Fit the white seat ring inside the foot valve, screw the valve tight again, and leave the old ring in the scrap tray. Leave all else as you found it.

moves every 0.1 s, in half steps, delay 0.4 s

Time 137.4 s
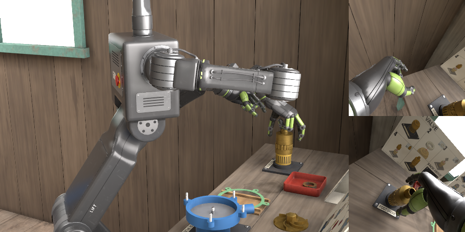C516 R590631650500600500589500454085t515496625i523597626m507597626r490540566l478539559e572572585 L576624698558569457440501420032t515486624i515420625m506456574r490460566l478461560e479627740

R499452482520508504500e495462459
R498464473530514506500e490480440
R499472467534516506500e486500425
R499476465534514506500e480508422
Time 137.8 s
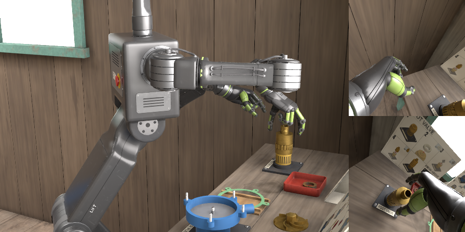C516 R590625649501600502589500454085t515497625i523597626m507597626r490540566l478539559e572566584 L576624698558569457440501420032t515486624i515420625m506456574r490460566l478461560e479627740

R499478465534514508500e477510421
R497478466534516508500e471522423
R497476466534516506500
R497480466534516506500
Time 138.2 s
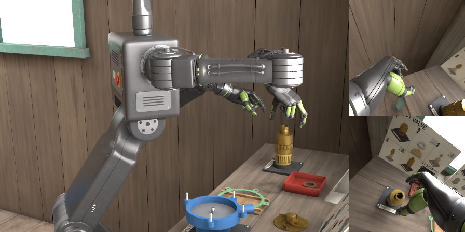C516 R590617645498598521584513447085t515497625i523597626m507597626r490540566l478539559e571561572 L576624698558569457440501420032t515486624i515420625m506456574r490460566l478461560e479626740

R498476469532514507500
R499476471532514507500
R498478473526512504500
R497480475516508502500
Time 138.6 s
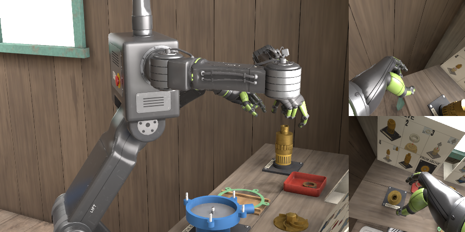C516 R590612639498589545577531444085t515497625i523597626m507597626r490540566l478539559e565565555 L576624698558569457440501420032t515486624i515420625m506456574r490460566l478461560e479627740

R498486484508504501500
hold
hold
hold
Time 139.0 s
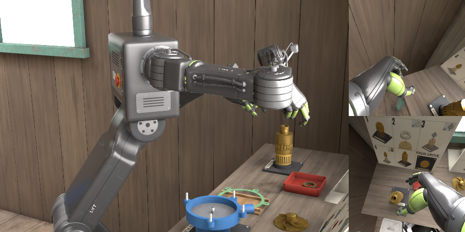C516 R590607633500576564569547445085t515497625i523597626m507597626r490540566l478539559e557566542 L576624698558569457440501420032t515486624i515420625m506456574r490460566l478461560e479627740

hold
hold
hold
R497496503
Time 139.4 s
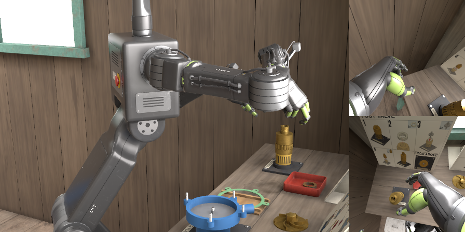C516 R590606631501574567568549445085t515497625i523597626m507597626r490540566l478539559e554566539 L576624698558569457440501420032t515486624i515420625m506456574r490460566l478461560e479627740

hold
hold
hold
hold
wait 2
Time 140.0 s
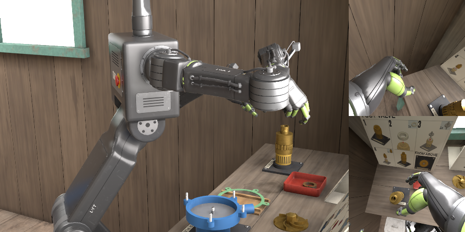C516 R590606632501574567568549445085t515497625i523597626m507597626r490540566l478539559e555566540 L576624698558569457440501420032t515486624i515420625m506456574r490460566l478461560e479627740

hold
hold
hold
hold
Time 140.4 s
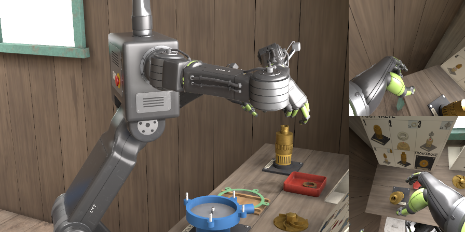C516 R590606632501574567568549445085t515497625i523597626m507597626r490540566l478539559e555566540 L576624698558569457440501420032t515486624i515420625m506456574r490460566l478461560e479627740

hold
hold
hold
hold
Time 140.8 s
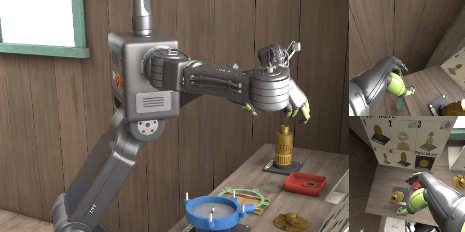C516 R590606632501574567568549445085t515497625i523597626m507597626r490540566l478539559e555566540 L576624698558569457440501420032t515486624i515420625m506456574r490460566l478461560e479627740

done
